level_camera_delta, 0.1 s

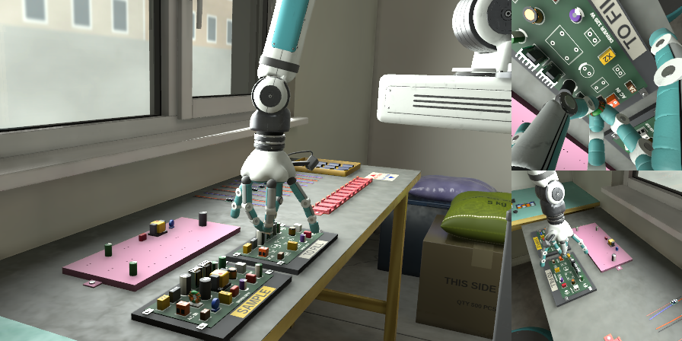R 29 292 988, -1 100 0, -49 0 -87, 4, tips 0 -10 146, 90 -30 145, 7 8 146, -6 8 146, -90 -29 145. Camera 348, 1 18 98, 100 -3 0

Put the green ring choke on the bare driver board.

R508519499500493499496t500512493i499500500m493492494r507490493l500500500
